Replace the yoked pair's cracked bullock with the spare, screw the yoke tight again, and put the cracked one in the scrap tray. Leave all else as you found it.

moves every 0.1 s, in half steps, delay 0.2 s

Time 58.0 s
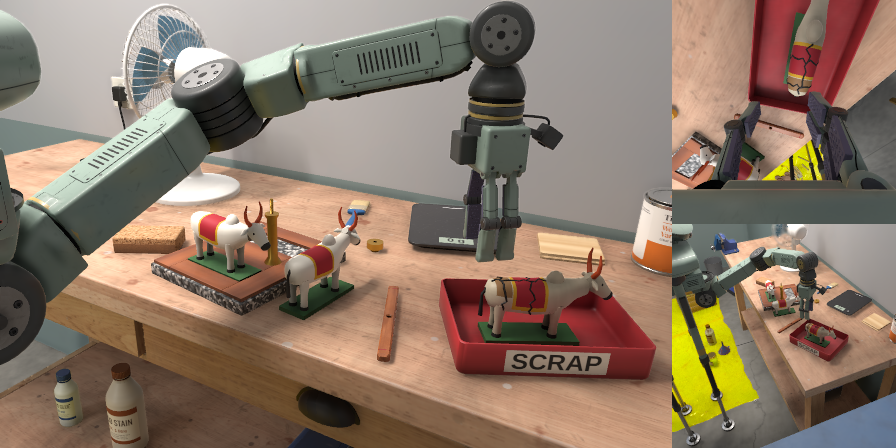C522 R544573418502600500526500403060e456535440

R391490537499452502500
R392492535498452503500e402500540
R395492535498456503500e409514540
R400492536498460503500e408512532
R409496533499468502500
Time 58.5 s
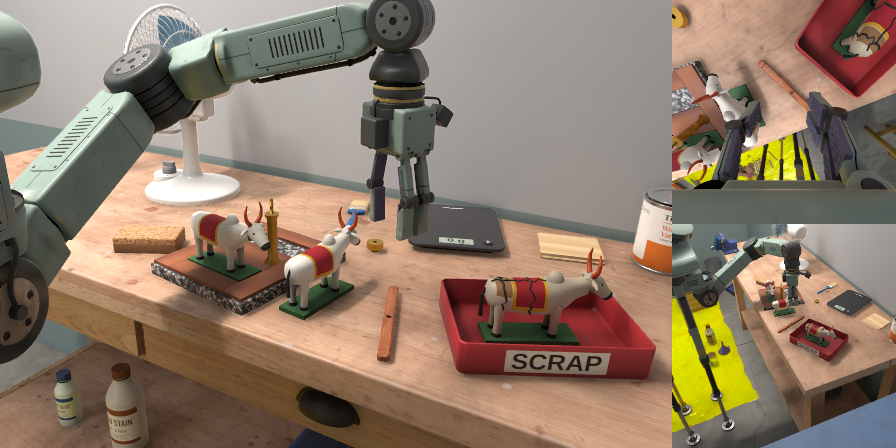C522 R516570427501600500563499423060e430536453

R424502526500476503500
R445510517500484503500
R467516511499490502500
R484516505
R493510502499498502500
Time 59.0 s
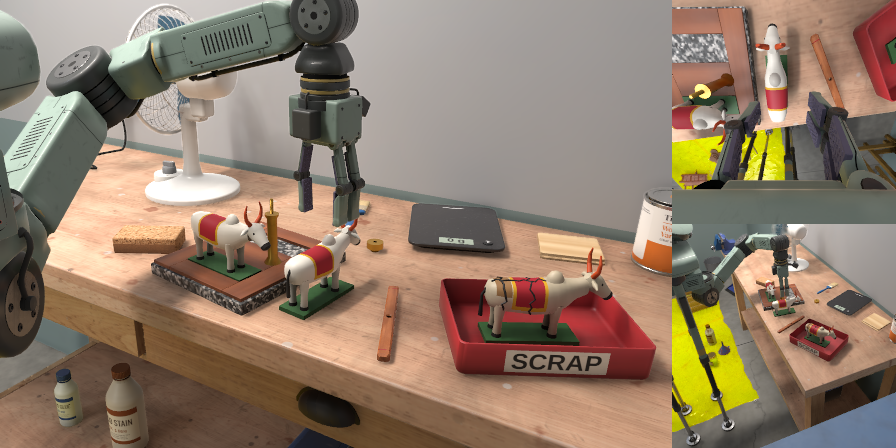C522 R497571434501600500579499439060e412537456

R500506500
hold
hold
hold
R497514498
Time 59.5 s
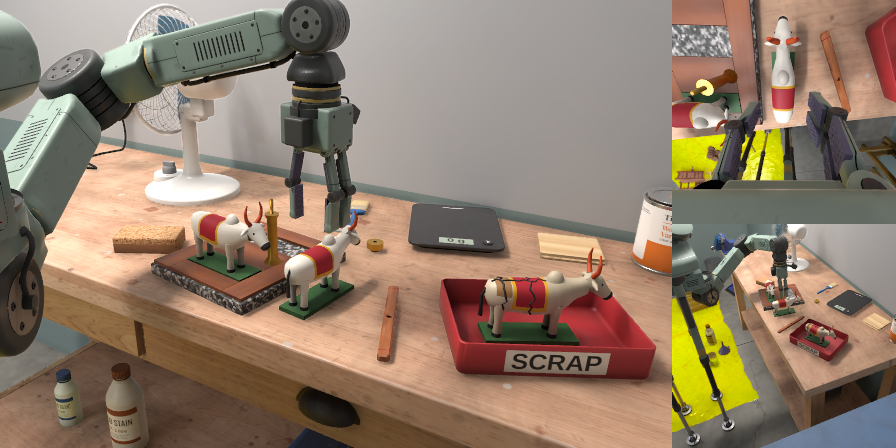C522 R496573434500600500580499440060e412537456

R495530494
R494550495
R497560498500498500500
R498560499
R500552500
R500538500
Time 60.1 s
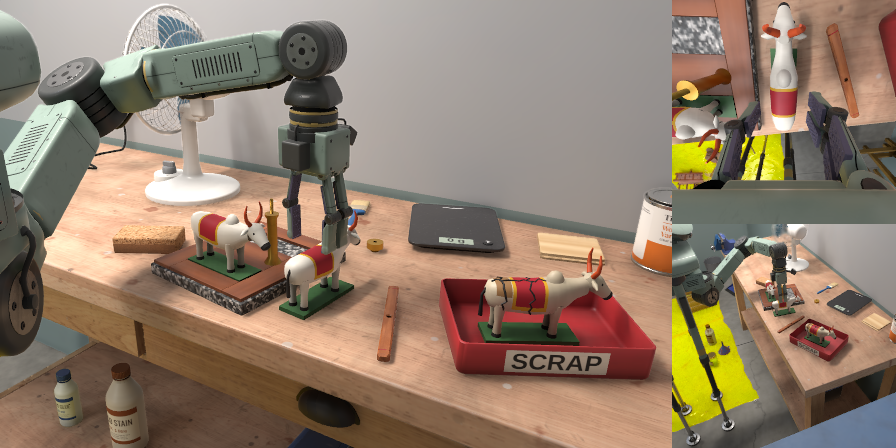C522 R495584433500600500581500441060e410542459

R500526500
R500514500
R500508500
hold
hold
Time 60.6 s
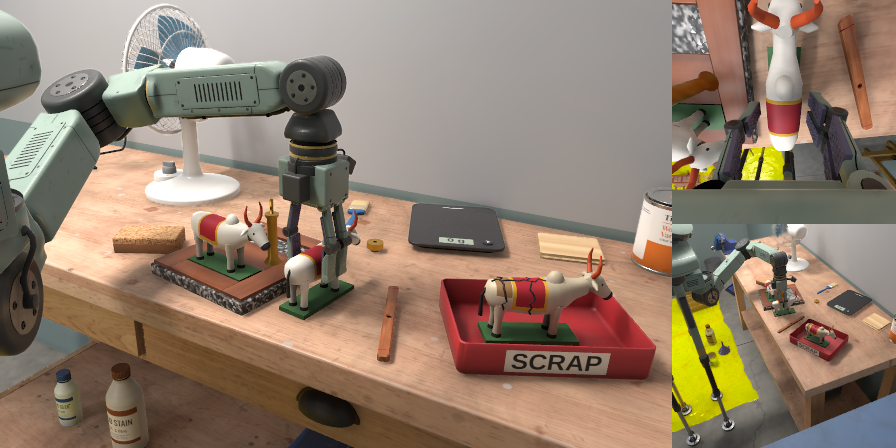C522 R495591433500600500581499441060e409544460

hold
R500498500500502500470
hold
hold
R500498500
